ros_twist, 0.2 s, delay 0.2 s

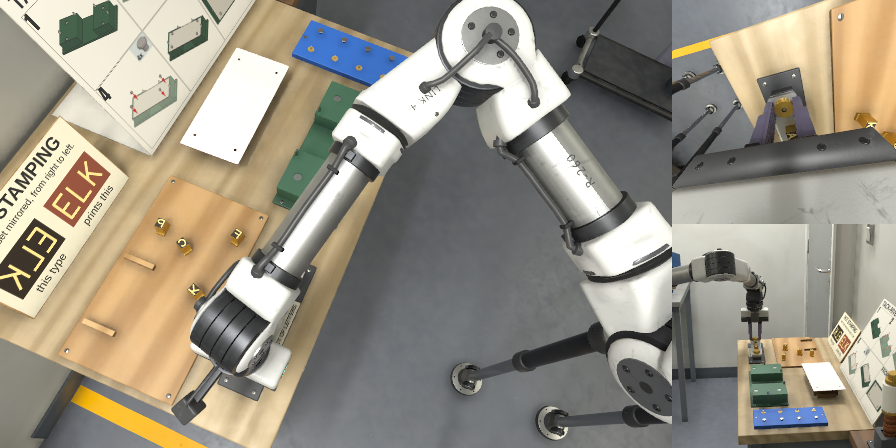R 652 156 46, 0 0 -100, 100 0 0, 25. Base. Camera 566 232 771, 8 -41 -91, -91 -40 10

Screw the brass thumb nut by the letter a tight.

twist: {linear: {x: 0.000, y: 0.000, z: 0.000}, angular: {x: 0.00, y: 0.00, z: 0.00}}
gripper: {position: 0.040}
cmd_vel: {linear: {x: 0.000, y: 0.000}, angular: {z: 0.00}}
